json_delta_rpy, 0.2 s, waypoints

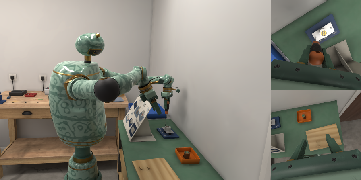R 438 -200 353, 46 12 -88, 25 -97 0, 59. L 566 362 208, 4 -1 -100, -51 -86 -1, 32. Base. Camera 343 -1260 686, -2 98 -21, 100 2 4

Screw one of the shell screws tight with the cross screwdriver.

{"right": {"position": {"x": -0.1, "y": -0.1, "z": 0.0}}, "left": {"position": {"x": 0.0, "y": -0.7, "z": 0.3}, "rotation": {"roll": -0.2, "pitch": -0.1, "yaw": 28.1}, "grip": 0.00}}
